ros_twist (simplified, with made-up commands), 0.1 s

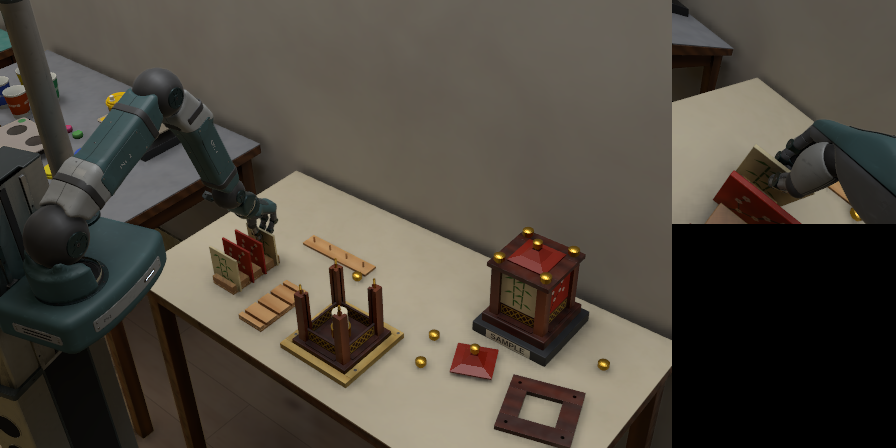R 114 578 87, -12 4 -99, 29 96 0, 2, tips 15 36 125, 24 53 126, 6 54 126. Base. Camera 1083 -879 1361, -37 72 -59, 91 42 -7

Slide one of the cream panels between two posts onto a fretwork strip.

twist: {linear: {x: 0.000, y: 0.000, z: 0.100}, angular: {x: 0.00, y: 0.00, z: 0.00}}
gripper: {position: 0.000}
thumb: {thumb_x: 0.000, thumb_y: 0.000, thumb_z: 0.000}
index: {index_x: 0.000, index_y: 0.000, index_z: 0.000}
middle: {middle_x: 0.000, middle_y: 0.000, middle_z: 0.000}
cmd_vel: {linear: {x: 0.000, y: 0.000}, angular: {z: 0.00}}
